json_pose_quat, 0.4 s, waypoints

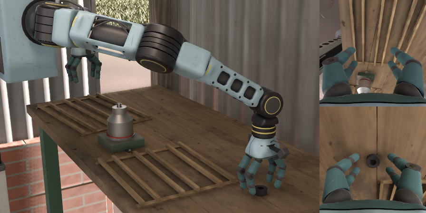R 484 -537 29, 0 0 -100, -100 9 0, 62, tips 19 -37 131, 19 41 131, -19 41 132, -19 -41 131. L 357 285 170, 0 0 -100, 99 13 0, 76, tips 19 46 131, 19 -46 131, -19 -46 131, -19 46 132. Base. Camera -344 -1386 599, 50 81 -29, 85 -53 -2
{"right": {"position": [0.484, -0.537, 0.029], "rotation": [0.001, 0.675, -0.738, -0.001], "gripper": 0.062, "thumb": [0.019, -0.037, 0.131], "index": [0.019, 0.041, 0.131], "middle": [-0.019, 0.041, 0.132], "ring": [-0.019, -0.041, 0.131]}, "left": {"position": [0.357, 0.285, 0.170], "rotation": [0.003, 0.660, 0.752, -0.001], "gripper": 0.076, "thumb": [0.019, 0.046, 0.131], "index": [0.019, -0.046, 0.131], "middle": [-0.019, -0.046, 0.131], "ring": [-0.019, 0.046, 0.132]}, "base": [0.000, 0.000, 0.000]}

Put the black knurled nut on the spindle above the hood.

{"right": {"position": [0.484, -0.536, 0.015], "rotation": [0.000, 0.675, -0.738, 0.001], "gripper": 0.032, "thumb": [0.019, -0.025, 0.131], "index": [0.019, 0.023, 0.131], "middle": [-0.019, 0.023, 0.132], "ring": [-0.019, -0.023, 0.131]}, "left": {"rotation": [0.002, 0.660, 0.752, -0.001], "gripper": 0.077, "thumb": [0.019, 0.047, 0.131], "index": [0.019, -0.047, 0.131], "ring": [-0.019, 0.047, 0.132]}}
